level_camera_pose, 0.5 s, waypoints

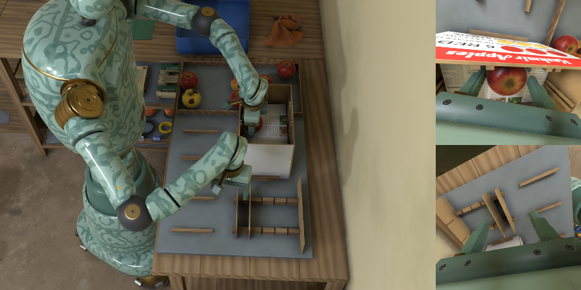R 11 1248 801, -1 100 0, -98 -1 21, 78. L 91 1297 1114, 4 97 22, 13 -22 97, 76. Base. Camera 1454, -2 79 62, 100 2 0
R503812450499600500402499521078 L523824529504597522513478597076 B500500500

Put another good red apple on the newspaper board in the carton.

L518806535498598520497480598084
